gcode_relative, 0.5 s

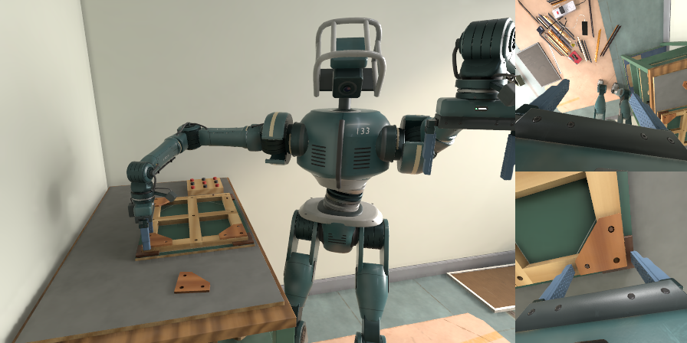R 363 -545 53, 0 0 -100, 87 50 0, 102. L 511 234 366, 0 0 -100, 0 -100 0, 110. Base. Camera 1148 56 529, -92 -29 -28, -30 96 -1

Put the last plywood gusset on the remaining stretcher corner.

T1 G91 G1 X35.3 Y52.3 Z28.3 A0.0 B0.0 C-2.4 S102.4
